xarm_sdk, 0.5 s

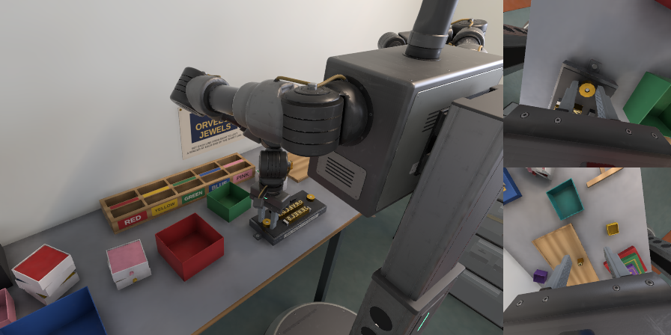R 396 -448 192, 0 0 -100, -100 8 0, 60. L 260 168 46, 0 0 -100, 96 28 0, 33. Base. Camera -267 629 703, 67 -49 -55, -57 -82 4
right.set_servo_cartesian([396.2, -447.9, 192.1, -179.8, 0.0, -94.6])
right.set_gripper_position(467)
left.set_servo_cartesian([260.2, 168.3, 45.8, -179.9, -0.1, 106.4])
left.set_gripper_position(258)
base.move(0.0, 0.0, 0.0)

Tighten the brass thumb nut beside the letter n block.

right.set_servo_cartesian([396.2, -447.8, 192.3, -179.8, 0.0, -94.6])
left.set_servo_cartesian([260.2, 168.2, 46.3, -180.0, 0.3, 176.4])
base.move(0.1, 0.0, 0.0)
